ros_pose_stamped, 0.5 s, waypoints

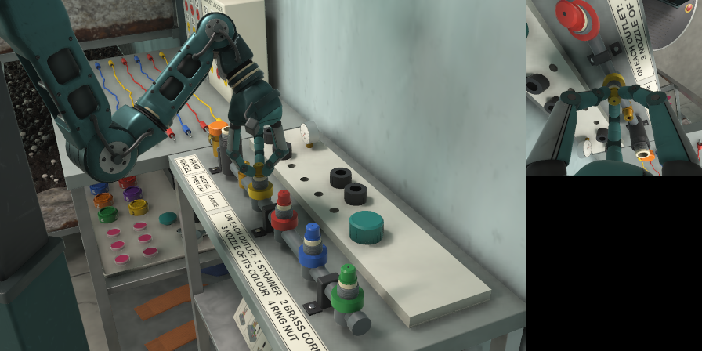R 327 -235 964, 0 0 -100, 23 97 0, 15, tips 0 -15 151, 13 8 151, -14 8 151. Base. Camera -560 -566 1468, 82 30 -48, 32 -95 -5
pose: {position: {x: 0.3266, y: -0.2351, z: 0.9635}, orientation: {x: 0.118, y: 0.993, z: -0.002, w: 0.000}}
gripper: {position: 0.0149}
thumb: {thumb_x: 0.0000, thumb_y: -0.0152, thumb_z: 0.1515}
index: {index_x: 0.0135, index_y: 0.0078, index_z: 0.1511}
middle: {middle_x: -0.0143, middle_y: 0.0083, middle_z: 0.1513}
base: {forward: 0.0000, left: 0.0000, turn_left: 0.000}

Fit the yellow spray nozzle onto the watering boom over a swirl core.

pose: {position: {x: 0.3267, y: -0.2350, z: 0.9633}, orientation: {x: 0.117, y: 0.993, z: -0.002, w: 0.000}}
gripper: {position: 0.0187}
thumb: {thumb_x: 0.0000, thumb_y: -0.0178, thumb_z: 0.1519}
index: {index_x: 0.0152, index_y: 0.0092, index_z: 0.1516}
middle: {middle_x: -0.0158, middle_y: 0.0096, middle_z: 0.1517}
base: {forward: 0.0011, left: 0.0000, turn_left: 0.000}
